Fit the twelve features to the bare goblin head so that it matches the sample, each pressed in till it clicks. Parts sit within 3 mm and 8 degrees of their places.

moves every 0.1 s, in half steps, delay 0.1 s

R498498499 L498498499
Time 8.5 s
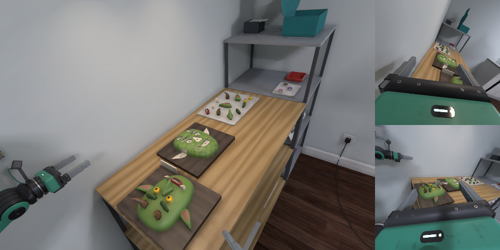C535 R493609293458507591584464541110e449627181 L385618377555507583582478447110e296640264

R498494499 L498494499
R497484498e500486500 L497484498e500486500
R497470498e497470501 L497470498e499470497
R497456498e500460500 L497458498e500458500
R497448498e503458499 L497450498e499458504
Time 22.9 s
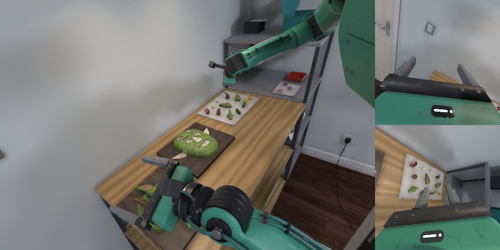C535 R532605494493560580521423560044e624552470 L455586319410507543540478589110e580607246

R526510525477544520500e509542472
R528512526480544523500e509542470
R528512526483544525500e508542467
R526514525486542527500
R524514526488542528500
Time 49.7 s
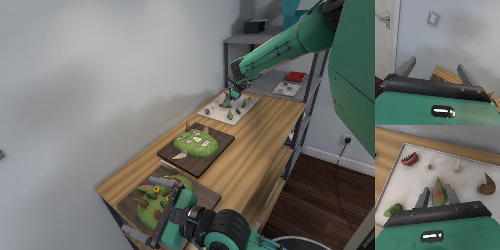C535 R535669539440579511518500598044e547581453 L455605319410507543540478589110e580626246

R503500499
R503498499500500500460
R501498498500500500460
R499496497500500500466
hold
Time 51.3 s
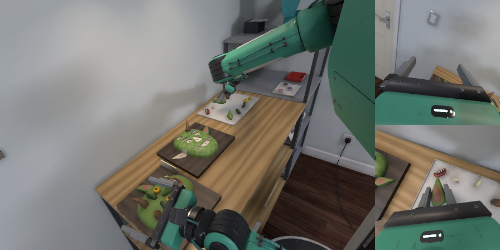C535 R522649519440580505507500600033e522571435 L455605319410507543540478589110e580626246

R434472395500484500500
R434478390498482499500
R436482391498482499500
R436486394500484500500
R436488394500482500500
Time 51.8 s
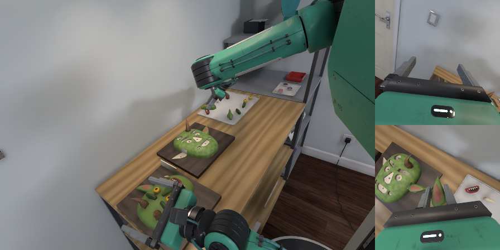C535 R503643490440580495491500600033e507564411 L455605319410507543540478589110e580626247

R435492393499482502500
R436496394499484502500
R435500393500484500500
R435502393500482500500e492478415
R438508392500482500500
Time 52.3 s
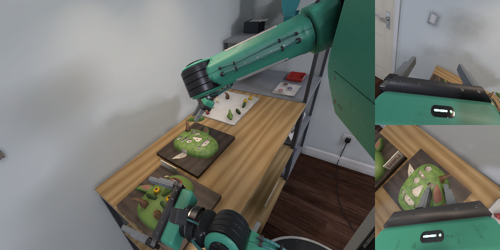C535 R485642461441580486476500597033e501559385 L455605319410507543540478589110e580626247

R440514396500484500500
R440522399500484500500
R443530406500486500500
R457538425500488500500e505498467
R468542444499490502500e498488492
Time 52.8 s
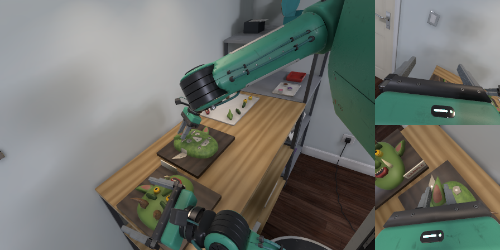C535 R468647433445580477461500592033e502557365 L455605318410507543540478589110e580626247

R480536469e497496508
R492528487500498500500
R501516496
hold
hold
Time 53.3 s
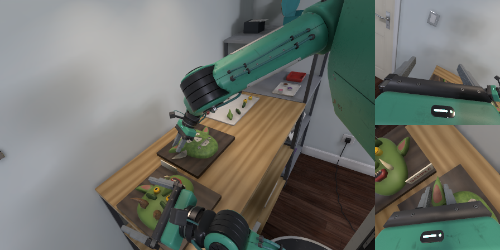C535 R462656425446580474457500590033e503557364 L455605319410507543540478589110e580626246

R500502500
R498508499497500501500
R500512500
R500514500
R503516499
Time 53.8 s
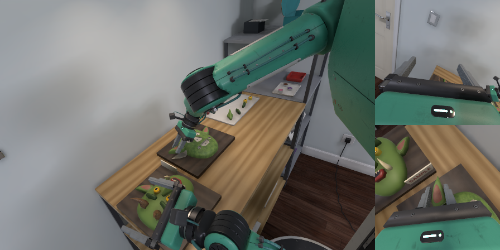C535 R462658424445579473457501590033e503558365 L455605318410507543540478589110e580626246

R503518499
R503518499
R502516501
R504516501
R506516502
